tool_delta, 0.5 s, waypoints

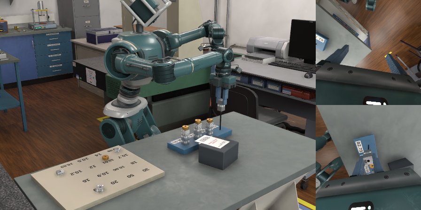R 274 515 1560, -1 100 1, 66 1 -75, 24. L 296 469 1877, 0 100 0, 41 0 91, 110. Base. Camera 678, 0 32 95, 100 1 0

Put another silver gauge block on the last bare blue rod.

R500500562500500500492 B500500500
